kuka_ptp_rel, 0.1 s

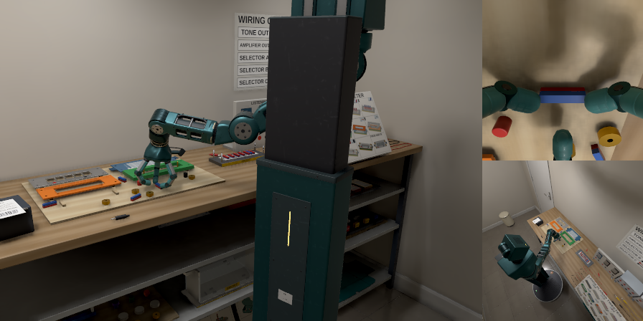R joints -121 49 50 -32 -83 -103, -193 527 17, -16 4 -99, -68 -73 9, 40, tips 0 -31 137, 27 15 137, -20 12 133. Torso joints 665. Base. Camera -1008 -485 503, 75 59 -29, 62 -78 2

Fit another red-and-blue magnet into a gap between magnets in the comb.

PTP_REL {A1 0.00, A2 0.03, A3 -0.07, A4 0.00, A5 0.03, A6 0.02}
GRIP(23.9)
